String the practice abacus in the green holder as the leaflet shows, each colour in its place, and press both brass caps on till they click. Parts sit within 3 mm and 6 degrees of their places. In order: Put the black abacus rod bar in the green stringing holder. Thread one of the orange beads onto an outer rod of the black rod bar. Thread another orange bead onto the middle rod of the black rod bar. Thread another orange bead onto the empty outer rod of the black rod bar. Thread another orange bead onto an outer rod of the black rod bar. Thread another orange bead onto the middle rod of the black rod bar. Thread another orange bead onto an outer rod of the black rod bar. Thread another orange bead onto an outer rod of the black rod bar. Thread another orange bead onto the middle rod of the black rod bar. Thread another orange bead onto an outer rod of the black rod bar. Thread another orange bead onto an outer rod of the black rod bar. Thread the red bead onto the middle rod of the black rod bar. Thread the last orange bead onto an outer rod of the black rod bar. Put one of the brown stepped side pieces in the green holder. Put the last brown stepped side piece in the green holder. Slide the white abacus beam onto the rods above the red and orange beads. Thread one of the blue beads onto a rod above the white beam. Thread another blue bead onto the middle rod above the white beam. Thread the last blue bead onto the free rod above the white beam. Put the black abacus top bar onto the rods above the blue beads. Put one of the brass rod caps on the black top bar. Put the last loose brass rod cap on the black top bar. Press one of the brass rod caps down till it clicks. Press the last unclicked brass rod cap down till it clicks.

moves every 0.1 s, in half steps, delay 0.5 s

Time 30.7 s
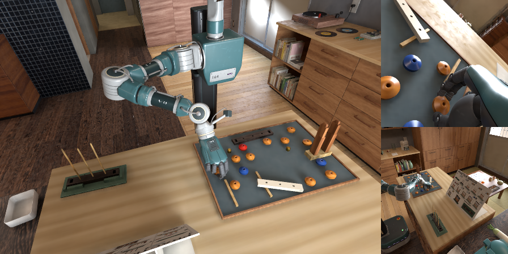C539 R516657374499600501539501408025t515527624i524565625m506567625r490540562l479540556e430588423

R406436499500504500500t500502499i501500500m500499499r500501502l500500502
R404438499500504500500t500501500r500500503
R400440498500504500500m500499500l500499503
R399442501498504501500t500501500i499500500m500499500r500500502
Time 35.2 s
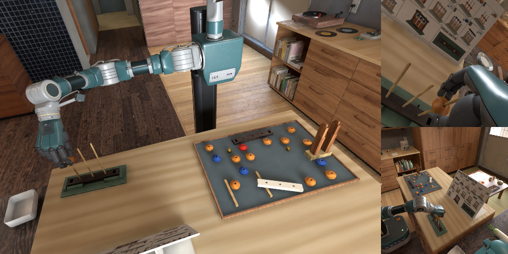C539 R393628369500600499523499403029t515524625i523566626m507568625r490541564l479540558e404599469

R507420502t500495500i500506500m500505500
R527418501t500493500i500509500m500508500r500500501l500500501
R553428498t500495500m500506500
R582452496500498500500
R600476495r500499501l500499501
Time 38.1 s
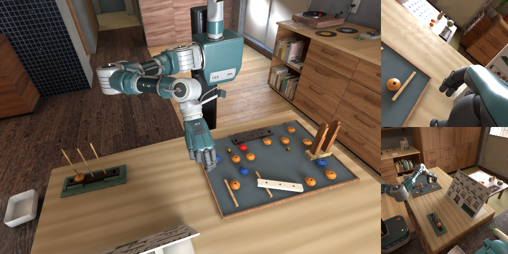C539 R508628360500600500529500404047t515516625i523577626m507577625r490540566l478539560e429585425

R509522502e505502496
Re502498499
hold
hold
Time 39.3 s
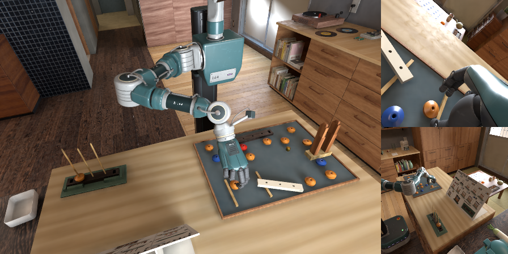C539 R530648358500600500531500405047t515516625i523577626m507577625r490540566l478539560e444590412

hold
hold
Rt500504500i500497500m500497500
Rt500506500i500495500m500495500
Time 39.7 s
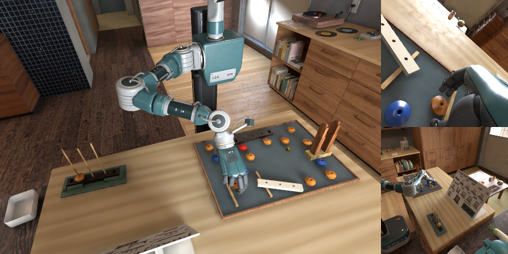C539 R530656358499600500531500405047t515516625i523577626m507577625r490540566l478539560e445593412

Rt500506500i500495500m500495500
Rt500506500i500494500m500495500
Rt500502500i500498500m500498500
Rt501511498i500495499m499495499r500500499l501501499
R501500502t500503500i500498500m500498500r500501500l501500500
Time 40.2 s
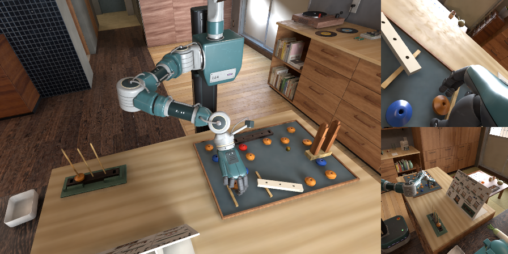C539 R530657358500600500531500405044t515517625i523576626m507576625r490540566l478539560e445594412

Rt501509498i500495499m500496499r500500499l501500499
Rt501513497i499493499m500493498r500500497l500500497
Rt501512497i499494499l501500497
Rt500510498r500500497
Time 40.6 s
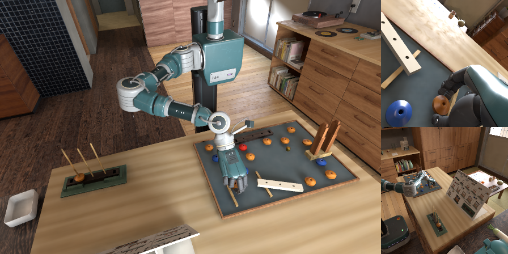C539 R530657358500600500531500405032t515523625i523570626m507571625r490540566l478539560e445594412

Rt500507498i500496499m500496499r500500497l501501498
R501496502t500505499i500498499m500497499l500500498
R499482502t500503499r500500497l500500498
R493466504i500499500m500498500r500501499l500501499
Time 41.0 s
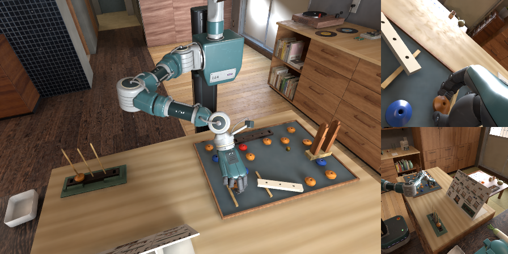C539 R530657358500600500531500405026t516528624i523567625m506569625r490540564l479539557e445594412

R469452507t500502500l500501500
R439444511500502500500t500503499i500499500r499501501
R416440513l500500501e435480549
R408444513500502500500r500500501e432484556
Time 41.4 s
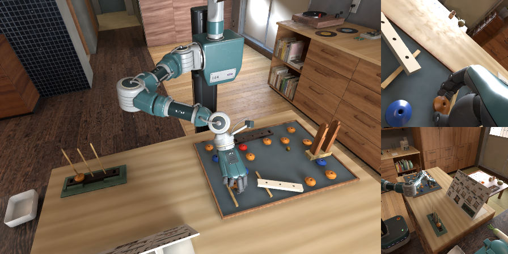C539 R530656358499600500531500405026t515527624i524567625m506569625r490540561l479539555e445594412

R406448511t500502500i499500500r500500502l500499501e432490562
R404450512500502500500t500504500i500499500m500497499r500500501
R402450512t500506500i500498500
R402450514500502500500t501505499r500501498l501501499
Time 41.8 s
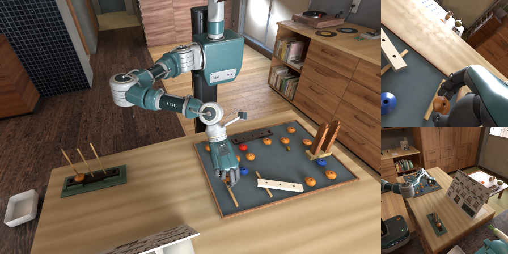C539 R521646359500600500530500405027t515526624i524567625m507569626r490541560l479540554e439591416

R400452515t500504499i500499500m500498499r500501499
R400454513501502502500t500502499
R400456513501502502500r500500501l500500501
R400456513500502500500t500501500i499500500m500499500r500499502l500499502
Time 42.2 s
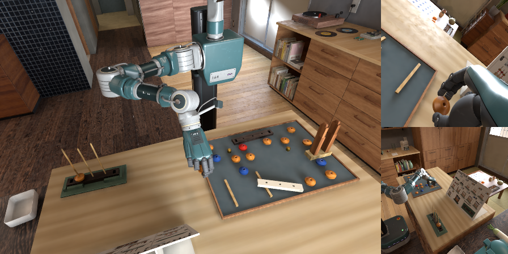C539 R501636361500600500529500404027t515526624i524567625m507569626r490541562l478540556e425588428

R400456513498502501500
R398458514r500499502l500499502
R398460514501502502500
R398460514500504500500i501500500
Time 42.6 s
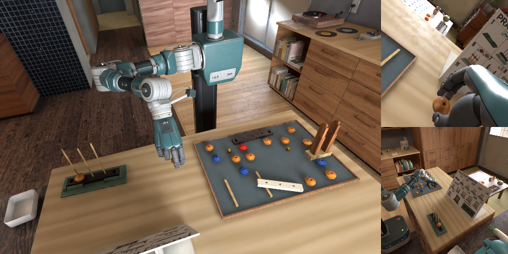C539 R480626364500600500528500404027t515526624i524567626m507569625r490542561l479541555e414590442

R398462514r500500501
R396464514l501500501
R396466514501502502500
R396468514e496510516
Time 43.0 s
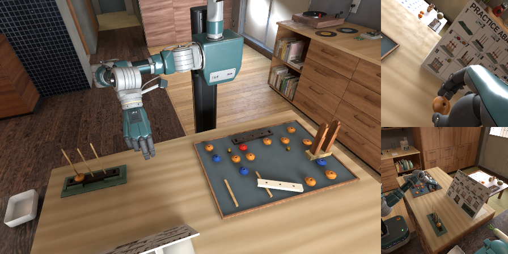C539 R459618366500600499527499404028t515525625i523568626m507569626r490540563l478539557e409593454

R396472514501502502500t500501500e497510513
R394478515500502500500e498506509
R398488514500504500500e498504509
R408500513e500504508
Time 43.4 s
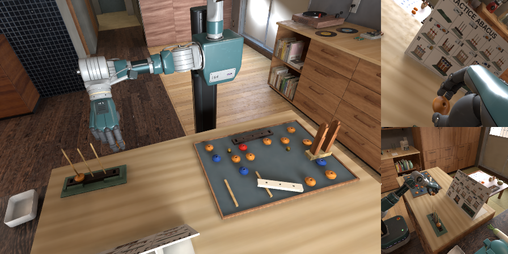C539 R437610368501600500525499403028t515525625i524568626m507569626r490540564l479539558e406595462

R436516509e500506506
R464524506e501508510
R487518504
R499504502499502502500
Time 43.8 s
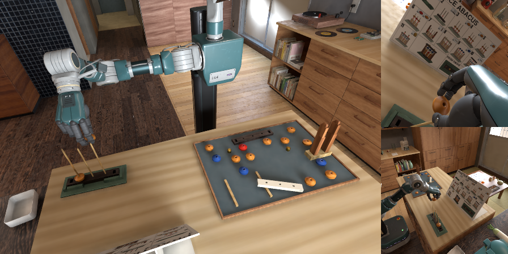C539 R415605370501600500524500403028t515525625i524568626m507569626r490540564l479539558e405597464

R503500503
hold
R503500503
R505510503
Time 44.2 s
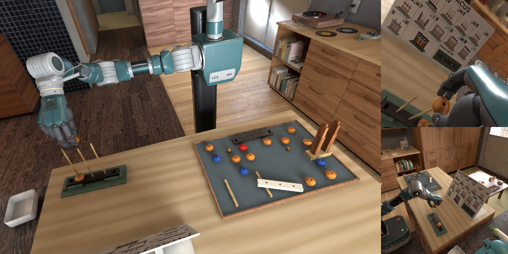C539 R403609372501600500523500403028t515525625i524568626m507569626r490540564l479539558e405598466

R505522503
R505526503
R503522503
R503518503
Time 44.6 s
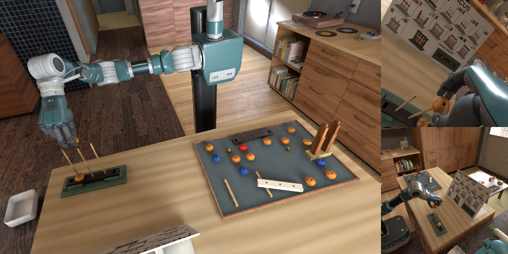C539 R403609372500600500522500402028t515525625i524568626m507569626r490540564l479539558e405598467

R501520502
R502530501
R502540501
R502540501
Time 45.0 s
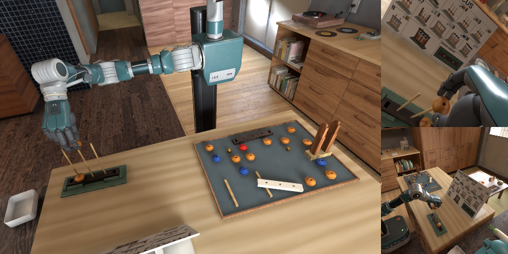C539 R403613372500600500522500402028t515525625i524568626m507569626r490540564l479539558e404599469

R501534504
R501520504
hold
R502500501
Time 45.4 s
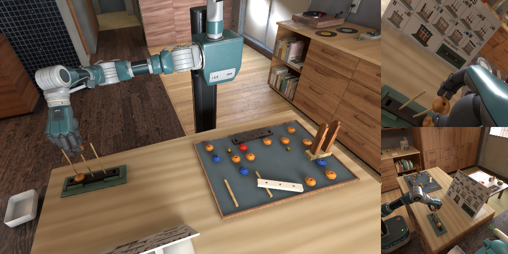C539 R403619372500600500522500402028t515525625i524568626m507569626r490540564l479539558e404600471

hold
Rm500499500
R501496502t500501500m500499500
R502492501t500499500i500501500m500501500
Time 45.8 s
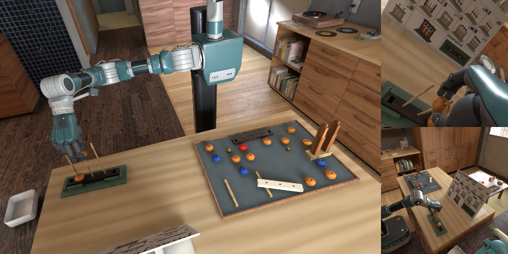C539 R403625372500600500522500402028t515525625i524568626m507569626r490540564l479539558e404601473

R502478501t500498500i500502500
R503462503t500497500i500503500m500502500
R503438503t500496500i500504500m500503500
R509422504t500492500i500508500m500508500r500500501l500500501
R539428506500502500500m500506500
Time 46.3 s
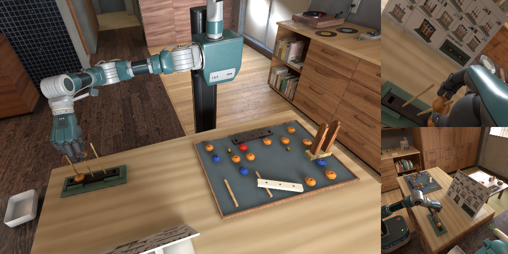C539 R403625372500600500522500402028t515525625i524568626m507569626r490540564l479539558e404601473

R574448511500506500500t500496500r500500501
R599474514502508499500e503506497
R610496515502508499500
R613510512499506498500
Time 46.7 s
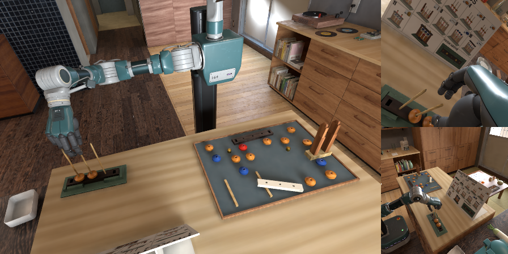C539 R403616372500600499522499402035t515522625i524571626m507572626r490540564l479539558e404600471

R612516515499506498500
R610518515500506500500
R610522515502508499500
R611524513501508498500
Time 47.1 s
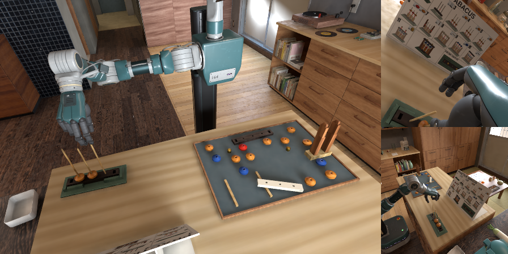C539 R419607374500600500518500402046t515516625i524577626m507577626r490540565l479539559e404599468

R609526513501508498500
R610528515500506500500
R610528515500506500500
R609530513499508498500
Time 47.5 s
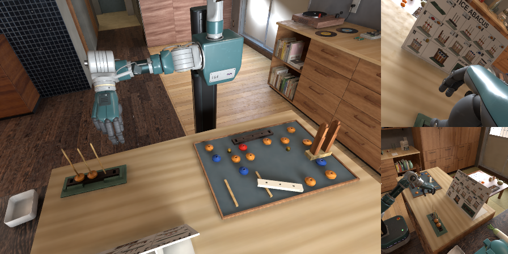C539 R441611377499600499513500401046t515516625i524577626m507577626r490540565l479539559e404598468

R608530514501508498500
R608532516502508499500
R608534516502508499500e539472425
R608536514500508500500
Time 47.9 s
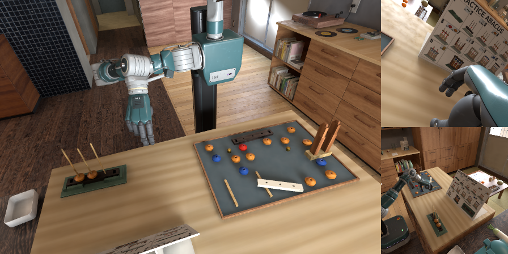C539 R464617379500600500507500400046t515516625i524577626m507577626r490540565l479539559e406595461

R606532515500508500500
R606538516502506499500
R606538515500508500500
R604540515500508500500e592486419
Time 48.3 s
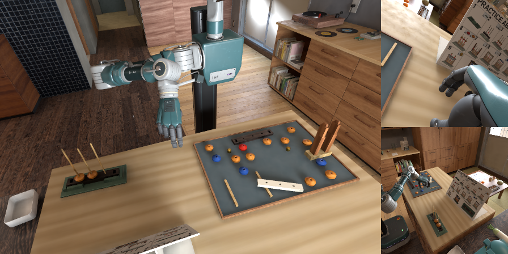C539 R486623382500600500501500400046t515516625i524577626m507577626r490540565l479539559e412591447

R604540515500508500500
R597540513499508498500
R589542513499506498500
R565538511500504500500
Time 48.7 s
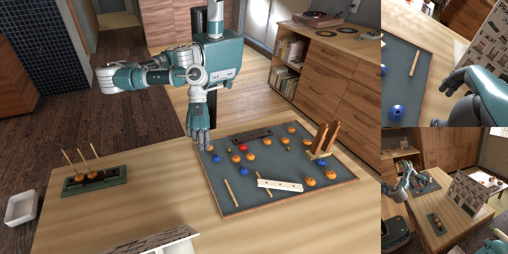C539 R508631385500600500496500400046t515516625i524577626m507577626r490540565l479539559e425586429

R541530507500504500500
R520516505
hold
hold
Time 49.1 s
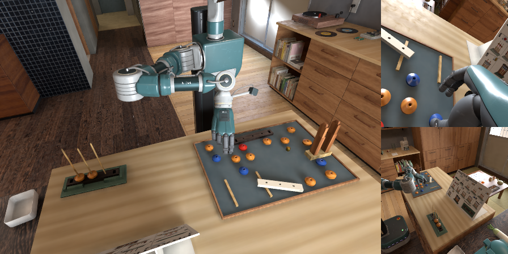C539 R528639387500600500490500401046t515516625i524577626m507577626r490540565l479539559e445584413

hold
R500514500500506500500
R499530498500512500500
R499540498500512500500e513518494
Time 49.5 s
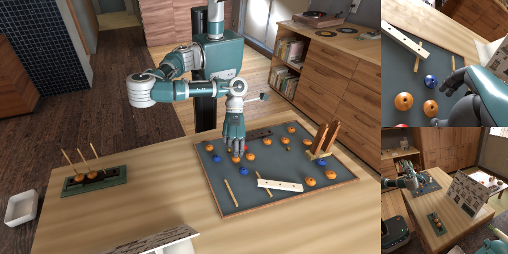C539 R536645388500600500488500401046t515516625i524577626m507577626r490540565l479539559e456587407

R500540500500510500500e509514495
R500538500
R501534502
R501518502
R501506502
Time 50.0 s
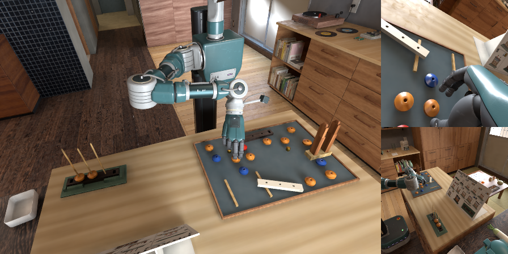C539 R535648388500600500484500401046t515516625i524577626m507577626r490540565l479539559e457589406

hold
hold
Rt500507500i500494500m500494500
hold
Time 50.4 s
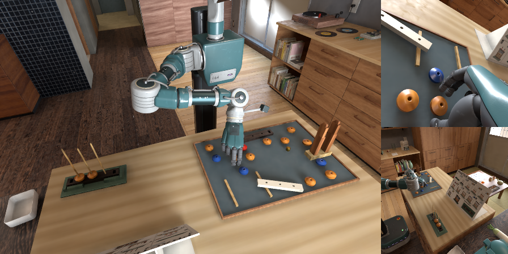C539 R535656387500600500479500402046t515516625i524577626m507577626r490540566l479539559e459592406

Rt500507500i500494500m500494500
Rt500503499i500498499m500498499
Rt501510498i499494499m500495498r500500499l500500499
Rt500502500i500497500m500497500r500500501l500500501
Rt501507498i499496499m500496499r499500500l500500499
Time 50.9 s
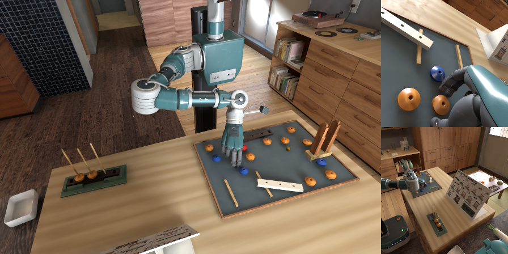C539 R535657387500600500480500402040t515519625i524574626m507574626r490540565l479539559e459593406

Rt501516495i499492498m499492497r500500498l500501498
Rt502521493i499491497m499491496r500500497l501500497
Rt501516495i499492498m500493497r500500497l501501497
R501490502t501514496i499491498m500494498r500500497
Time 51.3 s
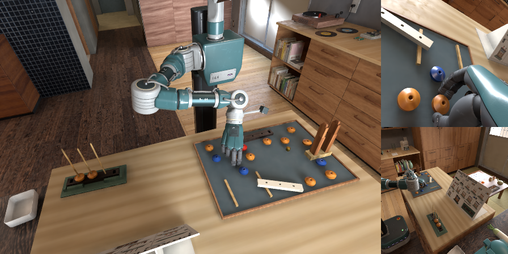C539 R535656387500600500480500402028t515526624i524569625m507569625r490540565l479539559e459593406

R499474502t501513497m500495499r500500497l500500498
R480458501500498500500t502512497r500500497l500500498
R449448497500494500500t502511497i498492498m500496499r500500497l500500498
R422446495500490500500t502510498i499494499m500498500l500501498e407474548
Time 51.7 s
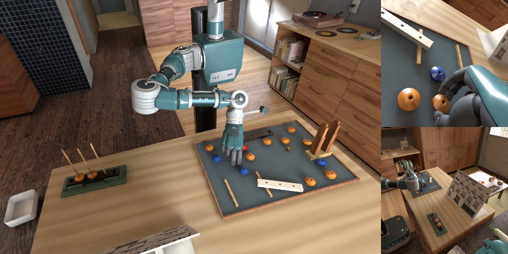C539 R535656387500600500480500402024t515529623i524569625m506567624r490540563l479539557e459593406

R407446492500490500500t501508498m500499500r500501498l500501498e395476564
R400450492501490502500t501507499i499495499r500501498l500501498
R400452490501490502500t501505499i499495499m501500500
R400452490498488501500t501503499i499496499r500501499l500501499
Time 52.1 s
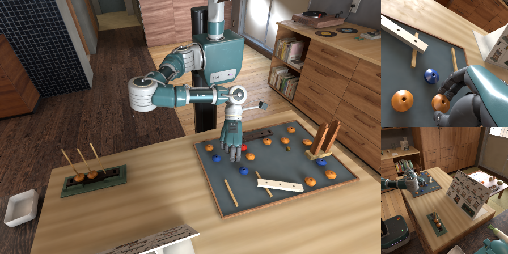C539 R532651387500600500481500402024t515528623i524569625m506566624r490540560l479540554e456591407

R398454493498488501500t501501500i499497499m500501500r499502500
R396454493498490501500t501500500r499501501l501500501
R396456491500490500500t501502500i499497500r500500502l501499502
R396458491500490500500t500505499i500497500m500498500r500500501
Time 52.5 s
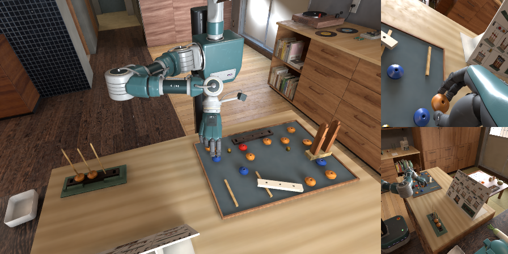C539 R513640385500600501488501401024t515529624i524570625m506566625r490541557l478541552e436587419

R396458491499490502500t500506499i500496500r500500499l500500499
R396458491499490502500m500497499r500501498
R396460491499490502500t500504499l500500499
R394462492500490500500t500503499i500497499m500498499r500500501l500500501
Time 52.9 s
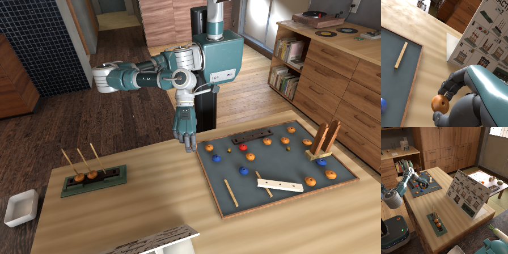C539 R491631383500600500496500400025t515527624i523568625m506567625r490542557l478542552e418589438

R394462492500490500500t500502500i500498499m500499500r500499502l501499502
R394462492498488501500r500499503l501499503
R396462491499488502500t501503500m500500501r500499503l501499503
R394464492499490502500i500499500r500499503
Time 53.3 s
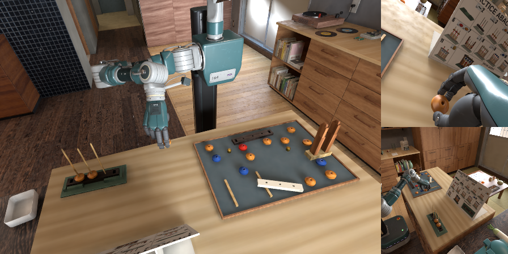C539 R470622380500600500503500400025t515527624i524568626m506567625r490542557l478541551e408594455

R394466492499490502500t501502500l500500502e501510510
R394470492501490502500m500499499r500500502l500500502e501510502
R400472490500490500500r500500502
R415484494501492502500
